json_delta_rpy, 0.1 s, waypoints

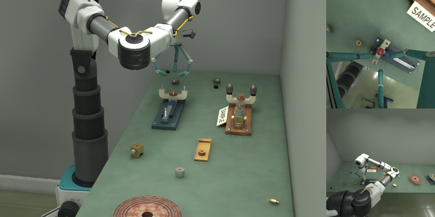R 392 -154 120, 0 0 -100, -11 -99 0, 53, tips 0 -33 173, 29 17 173, -29 17 173. Base. Camera 481 -2004 795, -6 91 -40, 100 7 -1

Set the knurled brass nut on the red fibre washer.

{"arm": {"position": {"x": -0.1, "y": 0.0, "z": -0.1}, "rotation": {"roll": 0.1, "pitch": -0.2, "yaw": 0.4}, "grip": 0.83, "thumb": {"thumb_x": 0.0, "thumb_y": -55.3, "thumb_z": 26.2}, "index": {"index_x": 42.7, "index_y": 24.3, "index_z": 26.5}, "middle": {"middle_x": -42.4, "middle_y": 24.3, "middle_z": 26.3}}, "base": {"forward": 0.0, "left": 0.3, "turn_left": 0.0}}
